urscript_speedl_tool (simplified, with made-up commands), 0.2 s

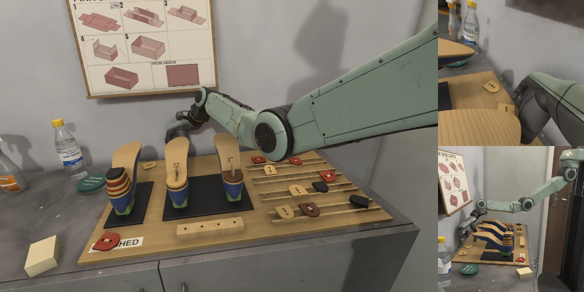R -186 372 713, -20 96 -18, -68 0 73, 44, tips 18 13 146, 19 100 146, 8 52 89, -14 49 80. Base. Camera 423, -2 43 90, 100 5 0

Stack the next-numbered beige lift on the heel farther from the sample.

speedl(in_tool([0.005, 0.017, 0.043, 0.03, -0.01, 0.06]), a=5)
rq_move(157)
set_thumb([0.000, 0.000, 0.000])
set_index([0.000, 0.000, 0.000])
set_middle([0.000, 0.000, 0.000])
set_ring([0.000, 0.000, 0.000])
set_base([0.000, 0.000, 0.00])
